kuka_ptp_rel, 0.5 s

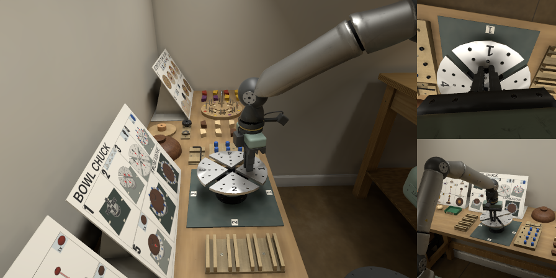R joints -9 41 -26 89 21 54 144, 607 -85 104, 0 0 -100, -22 98 0, 9. Torso joints 498. Base. Camera 715 540 556, 1 -87 -50, -100 0 -2

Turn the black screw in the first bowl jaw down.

PTP_REL {A1 -2.37, A2 0.86, A3 -3.74, A4 -0.02, A5 3.32, A6 0.88, A7 14.92}
GRIP(23.6)
